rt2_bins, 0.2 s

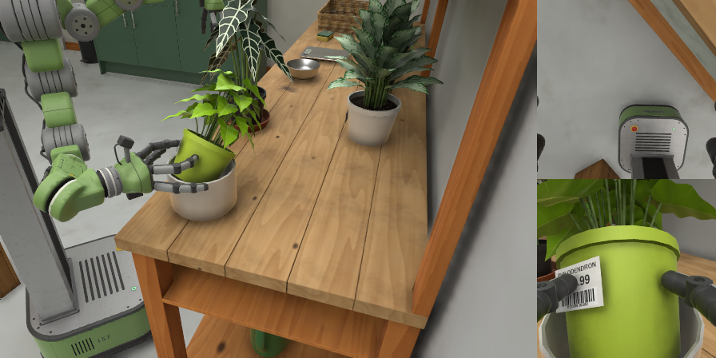R 302 -529 142, 98 19 -6, 19 -98 0, 62, tips 18 -44 148, 18 34 148, -18 92 136, -18 -94 135. L 652 190 194, 0 0 -100, 0 -100 0, 126, tips 18 74 147, 18 -74 147, -18 -74 147, -18 74 147. Camera 118 -1273 610, 38 73 -57, 89 -46 2

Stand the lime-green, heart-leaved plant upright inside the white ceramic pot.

0 128 128 128 128 128 128 134 128 128 128 128 128 128 128 131 127 128 125 126 128 128 128 128 128 128 0 128 128 128 128 128 128 128 128 128 128 128 128
